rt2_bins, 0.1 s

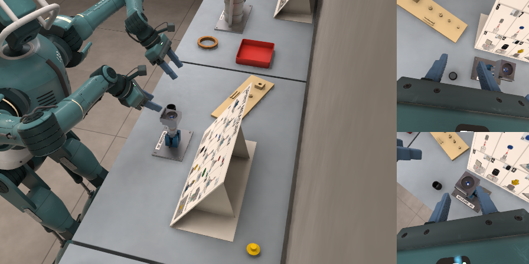R 423 64 210, 49 49 -72, 70 -72 -1, 52. L 445 244 215, 62 1 -78, 2 -100 1, 60. Base. Camera 818 -903 1092, -18 69 -70, 97 25 1

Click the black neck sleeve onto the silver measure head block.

0 126 144 125 129 128 135 134 129 145 132 128 130 130 116 128 128 128
